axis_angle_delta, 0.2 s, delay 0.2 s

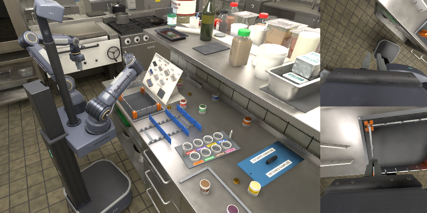R 515 95 131, 0 0 -100, -27 -96 0, 4. L 259 400 250, 0 0 -100, 30 -96 1, 18. Base. Camera -381 -1156 1009, 57 58 -59, 71 -70 0

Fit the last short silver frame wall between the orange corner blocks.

right position: 0.2 0.4 -0.8; rotation: -0.02 -0.04 1.00 0.8; gripper: 0.0
left position: 0.0 0.0 0.0
base: 0.0 0.0 0.0
